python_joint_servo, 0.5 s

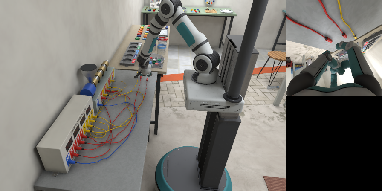R joints 32 40 118 90 -32 -38, 435 -390 72, -1 -62 -79, -1 -79 62, 38, tips 0 28 100, 19 -6 147, 15 20 106, -17 21 107, -19 -6 146. Torso joints 736. Base. Camera 290 1096 872, 9 -82 -56, -99 -11 0
arm.servo_j([0.559, 0.691, 2.065, 1.566, -0.555, -0.656])
arm.gripper.move(0.038)
arm.move_thumb(0.000, 0.028, 0.100)
arm.move_index(0.019, -0.006, 0.147)
arm.move_middle(0.015, 0.020, 0.106)
arm.move_ring(-0.017, 0.021, 0.107)
arm.move_little(-0.019, -0.006, 0.146)
torso.move(0.736)
base.move(0.000, 0.000, 0.000)

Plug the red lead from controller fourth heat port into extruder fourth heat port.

arm.servo_j([0.558, 0.866, 2.039, 1.234, -0.695, -0.315])
arm.move_index(0.020, -0.006, 0.146)
arm.move_ring(-0.016, 0.022, 0.108)
